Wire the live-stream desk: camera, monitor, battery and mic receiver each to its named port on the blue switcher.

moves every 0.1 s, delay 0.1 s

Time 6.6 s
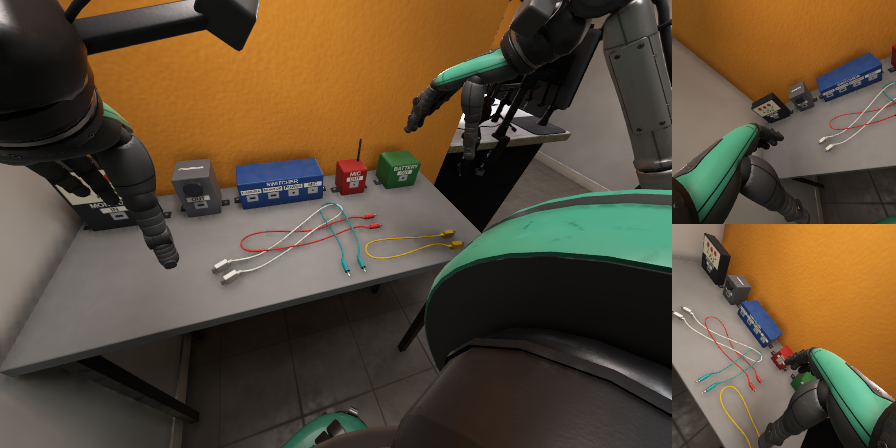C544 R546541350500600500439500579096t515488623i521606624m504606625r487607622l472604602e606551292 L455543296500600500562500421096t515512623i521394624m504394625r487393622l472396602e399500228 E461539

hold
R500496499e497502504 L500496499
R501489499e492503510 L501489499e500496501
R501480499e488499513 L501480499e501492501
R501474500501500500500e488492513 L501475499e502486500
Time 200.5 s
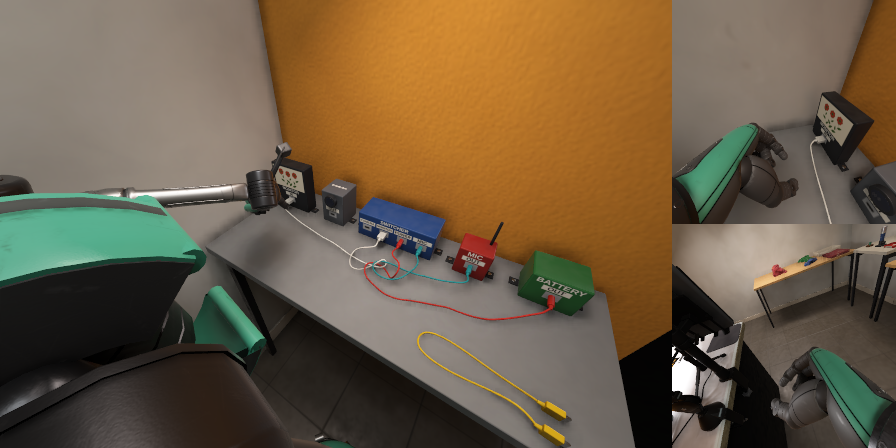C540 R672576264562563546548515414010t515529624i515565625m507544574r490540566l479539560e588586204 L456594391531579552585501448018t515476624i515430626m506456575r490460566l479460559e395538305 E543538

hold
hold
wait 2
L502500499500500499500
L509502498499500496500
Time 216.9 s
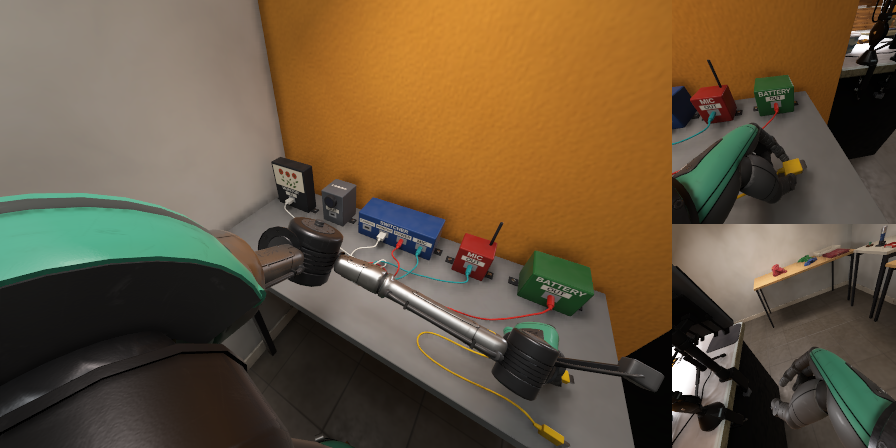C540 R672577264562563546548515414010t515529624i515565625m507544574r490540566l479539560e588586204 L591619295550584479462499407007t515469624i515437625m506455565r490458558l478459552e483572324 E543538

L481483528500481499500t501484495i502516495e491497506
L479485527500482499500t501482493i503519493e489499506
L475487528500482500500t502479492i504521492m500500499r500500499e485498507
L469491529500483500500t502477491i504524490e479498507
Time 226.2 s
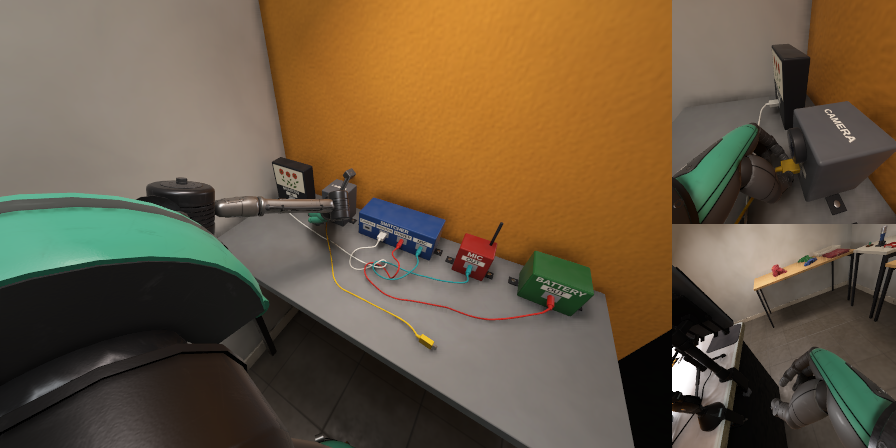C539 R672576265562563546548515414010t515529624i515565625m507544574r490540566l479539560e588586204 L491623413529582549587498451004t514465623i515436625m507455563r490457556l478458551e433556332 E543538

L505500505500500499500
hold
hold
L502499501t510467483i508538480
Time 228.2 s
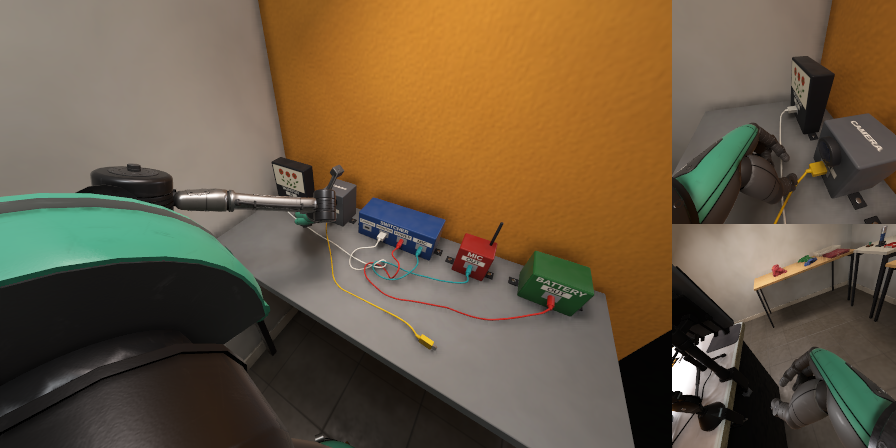C540 R672576264562563546548515414010t515529624i515565625m507544574r490540566l479539560e588586204 L482614399530582549587497452010t516471624i516435626m507457570r490460561l478460555e418546327 E543538

L500500499i499500500r500500504l500500502
Lm499499502r500500502
L501500499500501500500t499502500i499498500r500500502
L505499491500507500500t500505500i500495500r500500501l501500501
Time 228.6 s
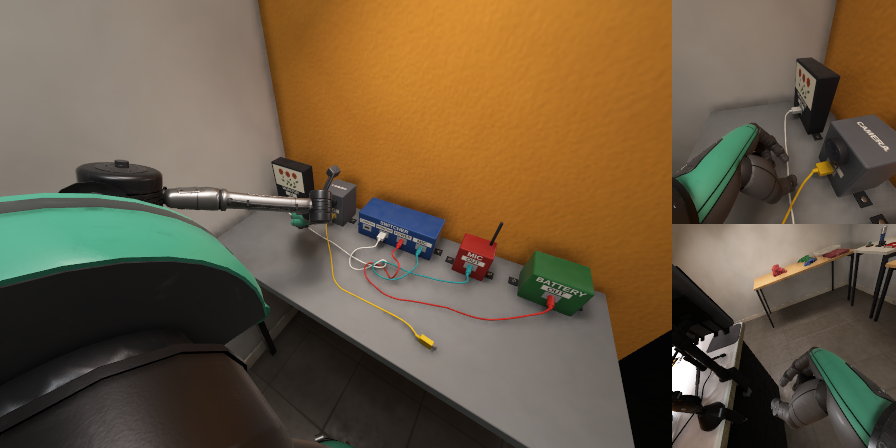C540 R672577264562563546548515414010t515529624i515565625m507544574r490540566l479539560e588586204 L481614398530582549587497452010t516471625i515435626m506456574r490459565l478460558e418546327 E543538

L511499481500514501500t500505500l501500501
L514499477500518501500
L515499476500519500500l500501501
L515499477500519500500
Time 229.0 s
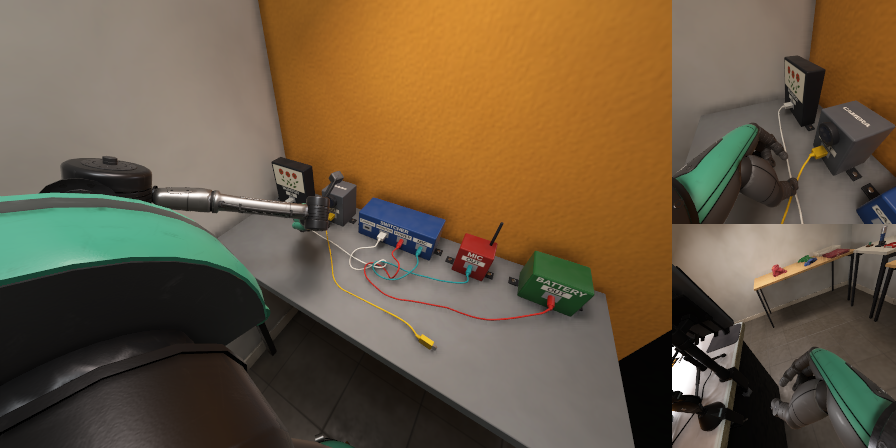C540 R672576264562563546548515414010t515529624i515565625m507544574r490540566l479539560e588586204 L486613390538582542576498435018t515476625i516430626m506456574r490460566l479460559e413542325 E543538

L515500477500519500500
L515499476500519500500
L515499475500519500500
L516499475500519501500
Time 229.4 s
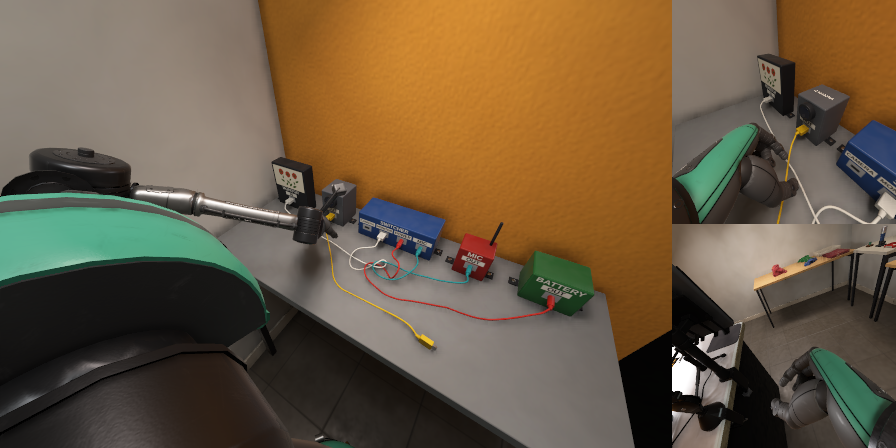C540 R672576264562563546548515414010t515529624i515565625m507544574r490540566l479539560e588586204 L493613379548582531555499417018t515476625i516430626m506456574r490460566l478461559e410537322 E543538

L517499475500519501500
L518500474500519500500
L518500473500519500500
L519500472500518500500
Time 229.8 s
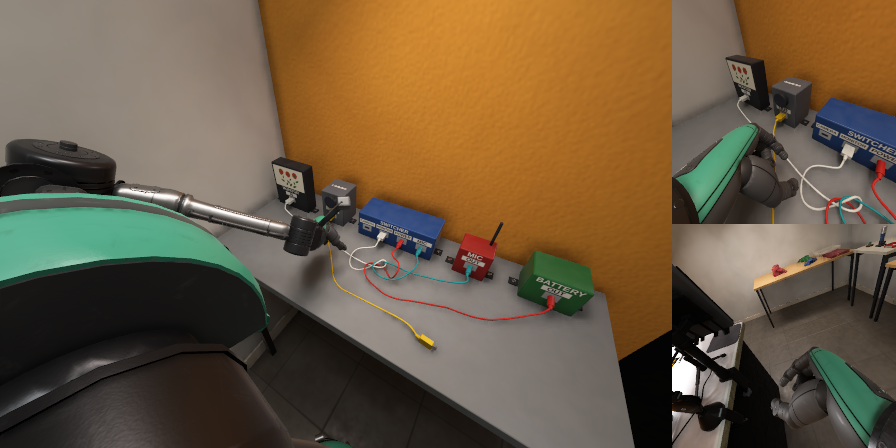C540 R672576264562563546548515414010t515529624i515565625m507544574r490540566l479539560e588586204 L500613368554583517530500405018t515476625i516430626m506456574r490460566l478461559e408535320 E543538

L519499472500518500500
L519500473500519500500
L518500473500519501500
L519500473499519501500
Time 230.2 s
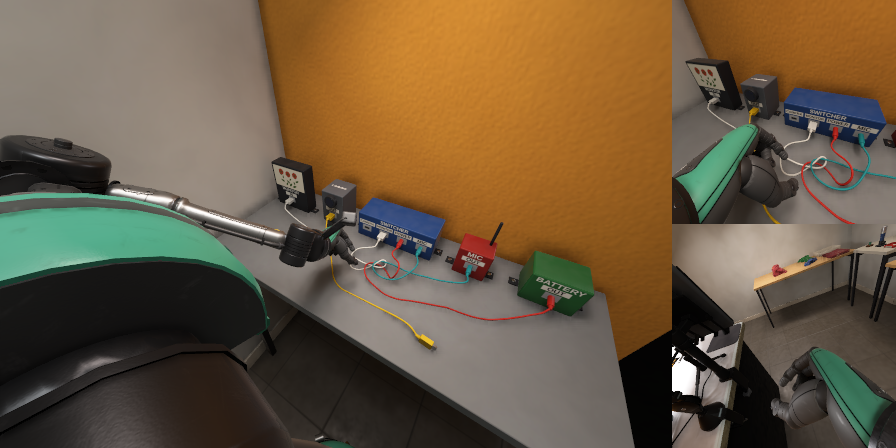C540 R672576264562563546548515414010t515529624i515565625m507544574r490540566l479539560e588586204 L508613356556583502503501400018t515476625i516430626m506456574r490460566l478461559e407534320 E543538

L519499473499519500500
L519499473500519500500
L520501472500518500500
L521504470500518500500
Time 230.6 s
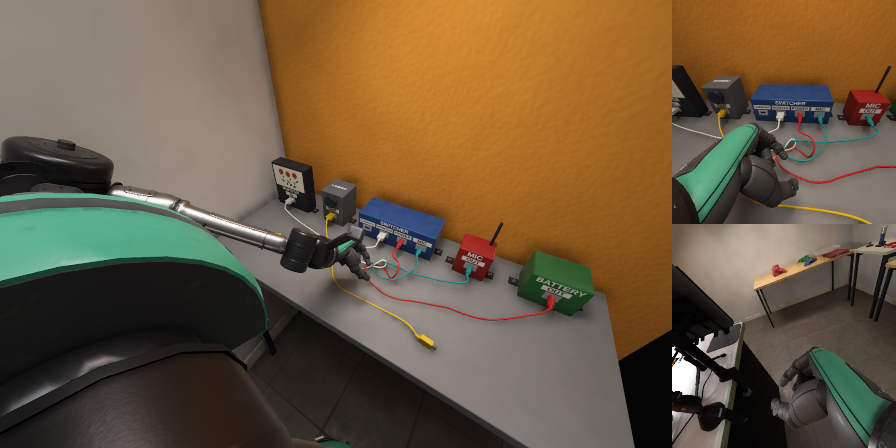C540 R672576264562563546548515414010t515529624i515565625m507544574r490540566l479539560e588586204 L516613343553584487476500403018t515476625i516430626m506456574r490460566l478461559e408536321 E543538

L522507469500519500500
L523511468500519501500
L524515467500519501500
L525516465500518500500e518523510
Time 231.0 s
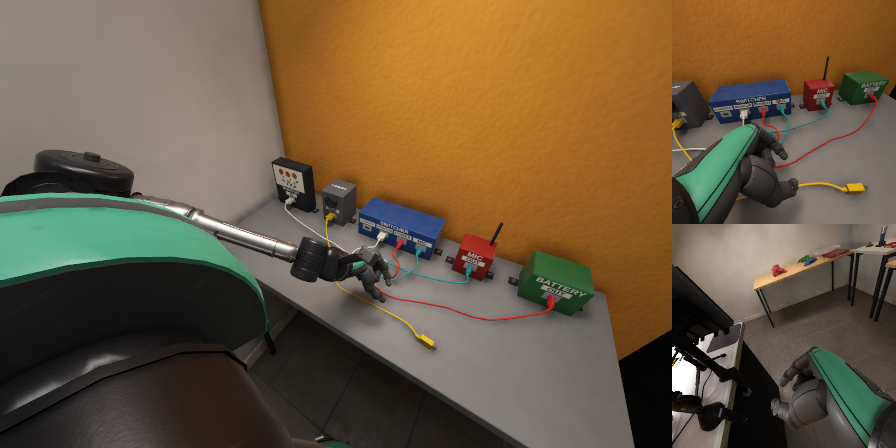C540 R672576264562563546548515414010t515529624i515565625m507544574r490540566l479539560e588586204 L525617329547584473450500413018t515476625i516430626m506456574r490460566l478461559e413544324 E543538

L523515467500517500500
L515509479500511500500
hold
hold
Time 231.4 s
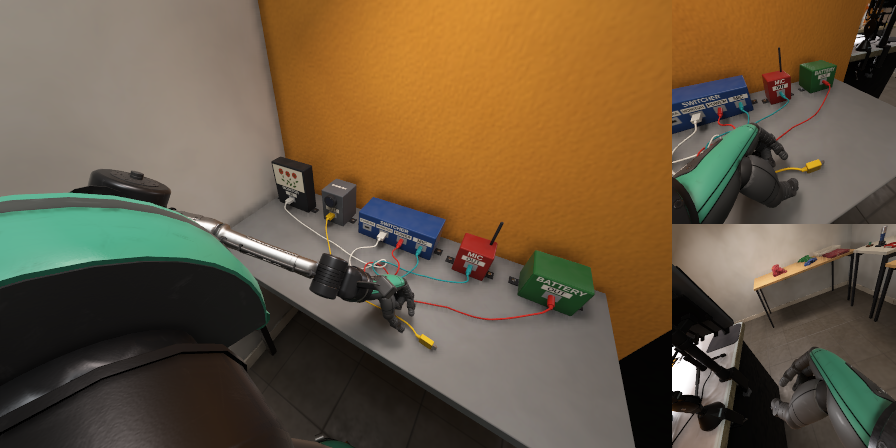C540 R672576264562563546548515414010t515529624i515565625m507544574r490540566l479539560e588586204 L533622318541584465434500425018t515476625i516430626m506456574r490460566l478461559e418550326 E543538

L499499501500500500500
hold
L500500500
L500501498t500496500i500504500
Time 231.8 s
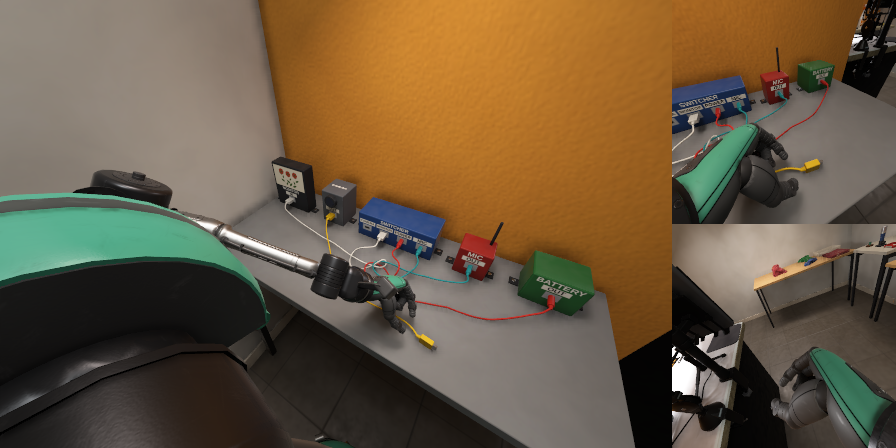C540 R672576264562563546548515414010t515529624i515565625m507544574r490540566l479539560e588586204 L533621318541584465434500425018t515476625i516430626m506456574r490460566l478461559e418549326 E543538

L503502490t500491500i500509500
L507505481t500495500i500506500
L509507477t501484496i502516495m500500499r500500499l501500499
L508509480t500499500i500504500m500501500r500501500l501500500
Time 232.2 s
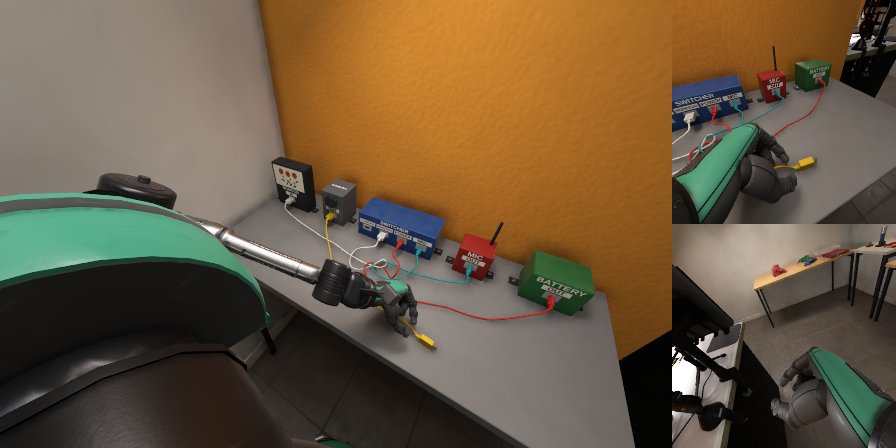C540 R672576264562563546548515414010t515529624i515565625m507544574r490540566l479539560e588586204 L534623313541584464434500425007t515469624i516438626m506456574r490460566l478461559e421554327 E543538

L507510486t500498501i500502501r500500501
L507512493t499501502r500500501l500500501
L507507501t501486496i502514495m500500499r500500499l500499500
L506501506t500498500i500501500m500499500r500500499
